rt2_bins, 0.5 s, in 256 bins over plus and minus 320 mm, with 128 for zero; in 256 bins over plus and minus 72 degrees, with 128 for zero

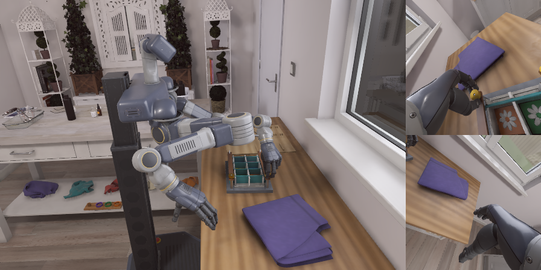R 140 -527 202, 0 0 -100, 96 -27 0, 96, tips 15 -12 123, 21 106 124, 4 106 125, -13 107 122, -28 104 102. L 501 -160 93, 1 -4 -100, -5 100 -4, 18, tips 15 -31 124, 25 -64 125, 6 -64 125, -10 -42 56, -22 -42 51. Base. Camera 113 -1178 755, 10 91 -40, 99 -13 -5

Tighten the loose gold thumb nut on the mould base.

0 128 128 128 128 128 128 0 128 128 128 128 128 128 128 128 128 128 128 128 128 128 128 128 128 128 127 128 64 248 128 129 128 128 127 128 128 128 128 128 128 128 128 128 128 128 128 128
